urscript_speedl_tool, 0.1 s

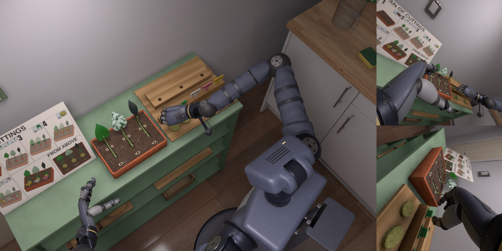R -64 1382 790, -40 72 56, -85 -6 -52, 20, tips 15 22 124, 15 71 126, 6 44 74, -10 40 66, -21 39 59. L -265 1226 404, 61 19 77, 79 -6 -61, 96, tips 15 12 123, 21 -106 124, 4 -106 125, -13 -107 122, -28 -104 102. Base. Camera 1480, 2 88 47, 100 -2 0

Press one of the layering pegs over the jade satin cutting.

speedl(in_tool([0.004, -0.005, -0.003, -0.02, -0.11, -0.27]), a=5) # right
rq_move(202) # right
set_thumb([0.000, 0.000, 0.000]) # right
set_index([0.000, 0.000, 0.000]) # right
set_middle([0.000, 0.000, 0.000]) # right
set_ring([0.000, 0.000, 0.000]) # right
set_little([0.000, 0.000, 0.000]) # right
speedl(in_tool([0.000, 0.000, 0.000, 0.00, 0.00, 0.00]), a=5) # left
rq_move(0) # left
set_thumb([0.000, 0.000, 0.000]) # left
set_index([0.000, 0.000, 0.000]) # left
set_middle([0.000, 0.000, 0.000]) # left
set_ring([0.000, 0.000, 0.000]) # left
set_little([0.000, 0.000, 0.000]) # left
set_base([0.000, 0.000, 0.00])
